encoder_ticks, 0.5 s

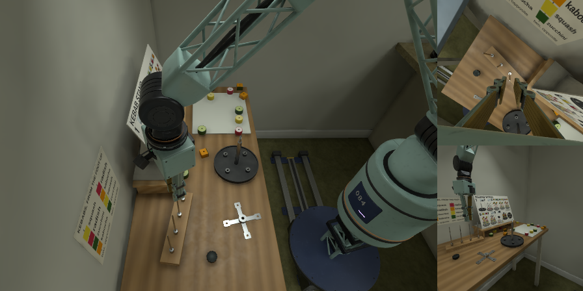R joints 8 38 99 0 43 -25, 810 -111 202, 0 0 -100, 30 -96 0, 24. Torso joints 158. Base. Camera 821 286 874, -20 -61 -77, -96 26 5
2139,2476,3177,2044,2538,1764,24,158,0,0,2048

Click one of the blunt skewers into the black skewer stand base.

2139,2539,3203,2044,2448,1765,24,158,0,0,2048
